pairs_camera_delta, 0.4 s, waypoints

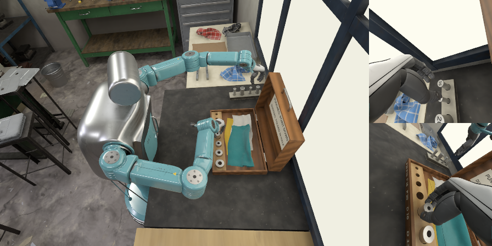R 178 56 1159, 13 60 79, 63 -66 40, 20, tips 15 27 124, 21 63 126, 4 63 125. L 426 -247 1268, 12 63 77, -85 47 -25, 36, tips 15 -21 125, 21 -72 126, 4 -72 125. Base. Camera 1005, -12 -63 -77

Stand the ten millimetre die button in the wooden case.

R: position x=+1 y=+3 z=+4 grip=-15 thumb thumb_x=+2 thumb_y=+16 thumb_z=-4 index index_x=-1 index_y=-12 index_z=-4 middle middle_x=+0 middle_y=-4 middle_z=-2 | L: position x=+0 y=+0 z=+0 grip=-1 thumb thumb_x=+0 thumb_y=+0 thumb_z=+0 index index_x=+0 index_y=+0 index_z=+0 middle middle_x=+0 middle_y=+0 middle_z=+0 | base forward=+0 left=+0 turn_left=+0.0
